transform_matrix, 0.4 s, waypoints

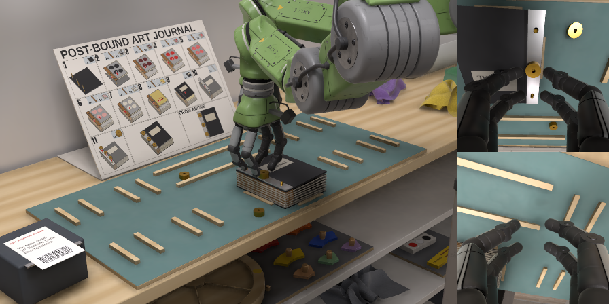R 560 -108 84, 0 0 -100, 27 -96 0, 32, tips 19 -24 147, 18 24 146, -18 24 146, -18 -24 147. L 413 45 72, 2 0 -100, 1 100 0, 25, tips 19 21 147, 18 -21 146, -18 -18 145, -18 19 146. Base. Camera -495 939 626, 69 -62 -38, -67 -74 -2
right matrix: 0.963 0.270 0.001 0.560 0.270 -0.963 0.002 -0.108 0.001 -0.002 -1.000 0.084; gripper: 0.032; thumb: 0.019 -0.024 0.147; index: 0.018 0.024 0.146; middle: -0.018 0.024 0.146; ring: -0.018 -0.024 0.147
left matrix: -1.000 0.006 0.019 0.413 0.006 1.000 0.000 0.045 -0.019 0.000 -1.000 0.072; gripper: 0.025; thumb: 0.019 0.021 0.147; index: 0.018 -0.021 0.146; middle: -0.018 -0.018 0.145; ring: -0.018 0.019 0.146
base: 0.000 0.000 0.000

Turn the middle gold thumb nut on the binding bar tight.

right matrix: 0.963 0.270 0.001 0.560 0.270 -0.963 0.002 -0.107 0.002 -0.002 -1.000 0.085
left matrix: -0.909 -0.403 0.108 0.410 -0.400 0.915 0.046 0.052 -0.117 -0.001 -0.993 0.073; gripper: 0.027; thumb: 0.018 0.021 0.146; middle: -0.018 -0.021 0.146; ring: -0.018 0.021 0.146
